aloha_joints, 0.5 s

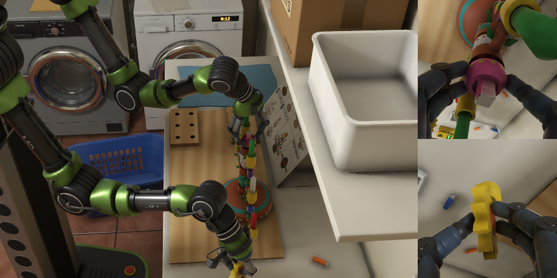R joints 7 19 89 -12 -68 -148, 653 -298 172, 9 13 -99, -82 58 0, 11, tips 0 -15 146, 12 11 146, -12 14 146. L joints -20 26 99 -27 -92 -133, 632 65 287, 8 -12 -99, 84 55 0, 34, tips 0 25 145, 12 -27 146, -12 -25 146. Torso joints 785. Base. Camera 707 -1022 1233, -13 74 -66, 99 17 0
[-0.342, 0.449, 1.727, -0.464, -1.606, -2.323, 0.27, 0.000, 0.025, 0.145, 0.012, -0.027, 0.146, -0.012, -0.025, 0.146, 0.130, 0.329, 1.554, -0.209, -1.193, -2.592, 0.09, 0.000, -0.015, 0.146, 0.012, 0.011, 0.146, -0.012, 0.014, 0.146, 0.785, 0.000, 0.000, 0.000]

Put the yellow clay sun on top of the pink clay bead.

[-0.342, 0.447, 1.725, -0.464, -1.601, -2.321, 0.16, 0.000, 0.021, 0.144, 0.012, -0.023, 0.145, -0.012, -0.021, 0.145, 0.113, 0.326, 1.582, -0.206, -1.219, -2.598, 0.00, 0.000, 0.005, 0.136, 0.012, -0.004, 0.139, -0.012, -0.004, 0.137, 0.785, 0.000, 0.000, 0.000]
